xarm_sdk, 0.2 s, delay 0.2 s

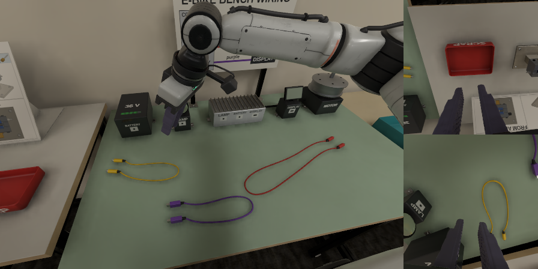R 513 -36 148, 24 29 -93, -75 66 1, 26. L 439 401 258, 42 0 -91, -1 100 0, 26. Base. Head -16 44. Camera 149 -23 456, 69 -20 -69, -28 -96 0
right.set_servo_cartesian([513.5, -36.5, 147.9, 179.4, 22.0, -131.2])
right.set_gripper_position(175)
left.set_servo_cartesian([439.3, 401.1, 257.6, -179.9, 24.8, -179.7])
left.set_gripper_position(174)
base.move(0.0, 0.0, 0.0)
head.move(-16.0, 43.9)

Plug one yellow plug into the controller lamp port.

right.set_servo_cartesian([537.0, 73.2, 107.0, 179.6, 22.0, -114.5])
left.set_servo_cartesian([439.3, 401.1, 257.6, -179.8, 24.8, -179.7])
base.move(-0.1, 0.0, 0.0)
head.move(-16.1, 43.9)
